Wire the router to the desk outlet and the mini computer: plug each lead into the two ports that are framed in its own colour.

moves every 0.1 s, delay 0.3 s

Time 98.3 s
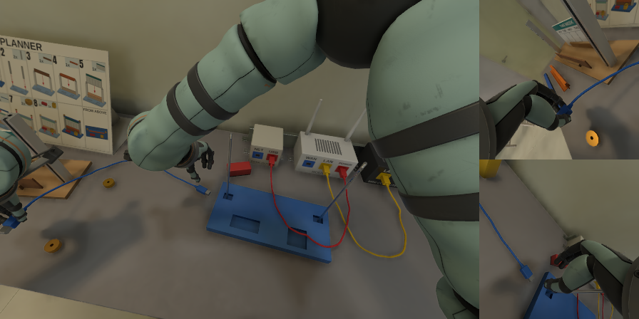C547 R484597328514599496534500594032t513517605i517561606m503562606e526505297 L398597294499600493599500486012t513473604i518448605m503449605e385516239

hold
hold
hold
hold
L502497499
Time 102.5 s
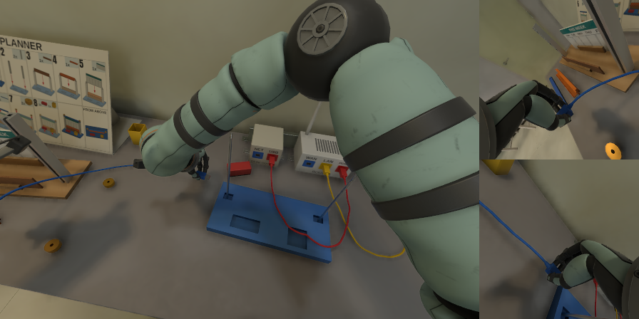C547 R481605337513599497524500597012t513528604i518552605m504553606e525515302 L392587294499600492599500483012t513473604i518448605m503449605e382515232

R504447514500480500500 L520459517500529500500
R507447512500479500500 L521462517500531500500
R511448510500478500500 L522464516500531500500
R519450506500478500500 L522465515500531500500
R525451502500478500500 L522464515500532500500
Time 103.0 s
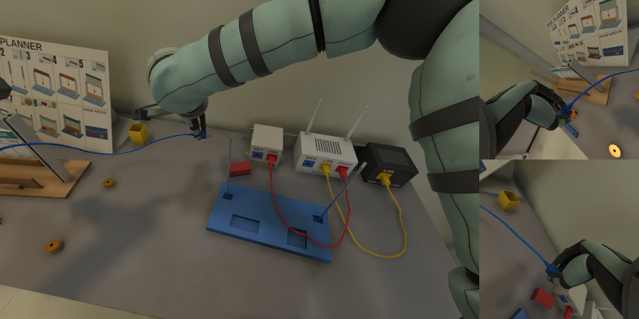C547 R481576346514599501490500599012t513528604i518552605m504553606e542503302 L400562305496600493582500443012t513473604i518448605m503449605e384509229

R531454498500478500500e548496492 L522464515501532500500
R535458495500479500500 L521465515501531500500
R536460494500480500500 L520466515500530500500
R535462494499481499500 L519468514500529500500
R531467495499483499500 L517472513500526500500
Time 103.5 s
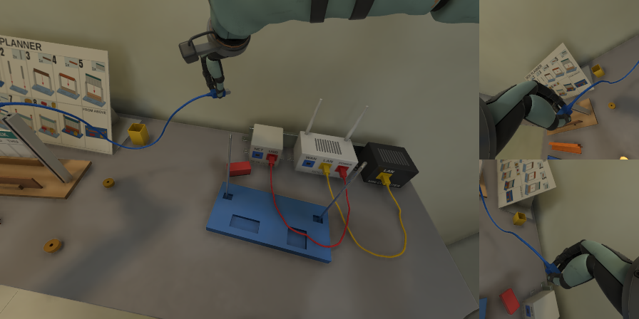C547 R494550348512599507450500586012t513528604i518552605m504553606e568498299 L412543314492600497534500406012t513473604i518448605m503449605e384509229

R526472495500486500500 L514476510500522500500
R520478496499489500500 L510481507501517500500
R514484497499492499500 L508486505501512500500
R507491497500496499500 L504492502500506500500
R502496498500499500500 L501497499500502500500
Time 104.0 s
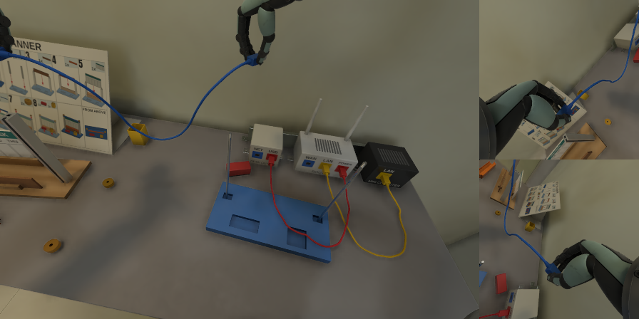C547 R510532346509599511425499566012t513528604i518552605m504553606e589501293 L421528322492600501486499401012t513473604i518448605m503449605e387508236

Lt500485495i499510496m501505498
hold
L500498499
hold
hold
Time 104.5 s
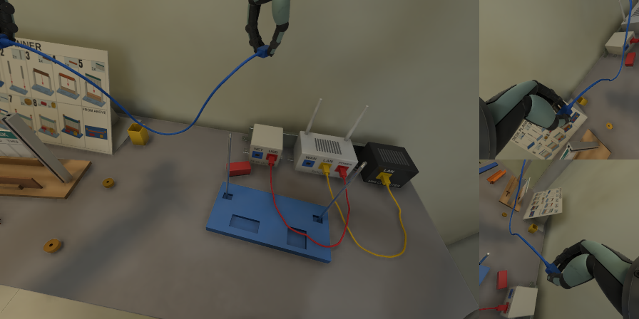C547 R513529346508599511421500562012t513528604i518552605m504553606e591502292 L422525323492600502477500403012t513473604i518448605m503449605e389508238

R500499498
hold
R500499499
hold
hold
